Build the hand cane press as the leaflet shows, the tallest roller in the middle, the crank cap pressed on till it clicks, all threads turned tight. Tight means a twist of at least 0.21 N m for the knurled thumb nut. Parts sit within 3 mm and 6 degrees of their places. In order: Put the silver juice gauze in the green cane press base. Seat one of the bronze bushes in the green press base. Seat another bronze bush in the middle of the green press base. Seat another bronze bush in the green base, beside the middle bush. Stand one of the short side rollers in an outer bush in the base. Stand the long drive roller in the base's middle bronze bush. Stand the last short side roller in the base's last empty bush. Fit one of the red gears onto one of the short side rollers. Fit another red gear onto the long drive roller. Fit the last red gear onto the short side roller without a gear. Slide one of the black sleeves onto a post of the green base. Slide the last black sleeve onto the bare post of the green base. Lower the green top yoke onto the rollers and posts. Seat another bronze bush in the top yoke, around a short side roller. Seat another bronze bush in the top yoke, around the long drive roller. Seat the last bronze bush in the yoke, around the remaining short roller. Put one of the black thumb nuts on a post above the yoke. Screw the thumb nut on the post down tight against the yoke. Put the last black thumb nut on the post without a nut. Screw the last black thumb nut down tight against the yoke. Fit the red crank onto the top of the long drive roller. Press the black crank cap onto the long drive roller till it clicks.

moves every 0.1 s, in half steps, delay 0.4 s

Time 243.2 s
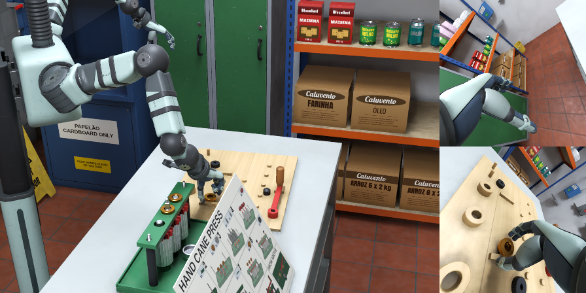C528 R483744638500600500569500572049t512509604i520570605m505570605r492534555e448640640 L437690812499600500407499464080t513510603i518411604m503411605r489410602e351628822

Rt500505500i500495500m500495500
Rt500504500i500495500m500495500
Rt500504500i500495500m500494500
Rt500504500i500494500m500494500
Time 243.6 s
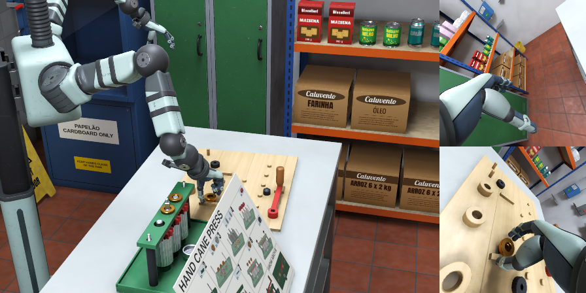C528 R483744638500600500569500572045t512510604i520568605m505568606r492534555e448640640 L436690812499600500407500464080t513510603i518411604m503411605r489410602e351628822

Rt500504500i500494500m500494500
Rt500501500i500499500m500499500
Rt501508499i499497499m500497499
Rt501515497i499495498m500495497r500500497
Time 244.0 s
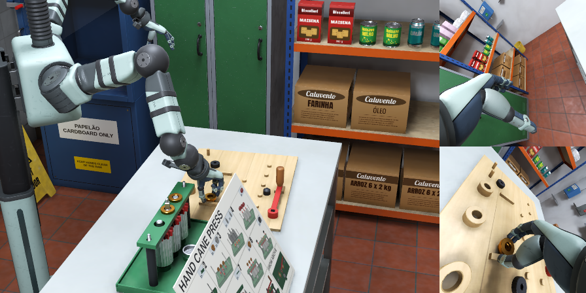C528 R483744638500600500569500572034t512515604i520562605m505562606r492534555e448640640 L436690812499600500407500464080t513510603i518411604m503411605r489410602e351628822

Rt502519496i499492498m500492497
Rt501517496
Rt501518496i499491498m499491497r500500498
Rr500500498
Rr500500498
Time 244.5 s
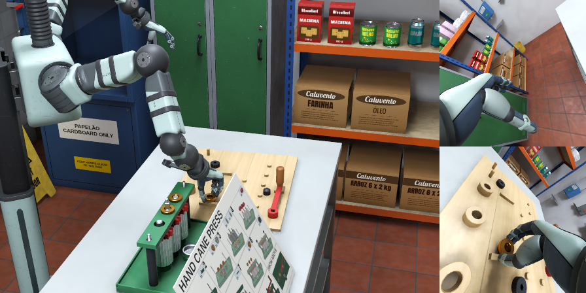C528 R483744638500600500569500572030t513517605i520559605m505559606r492534555e448640640 L437690812499600500407500464080t513510603i518411604m503411605r489410602e351628822

hold
R497490500r500500498
R497454500
R498414501
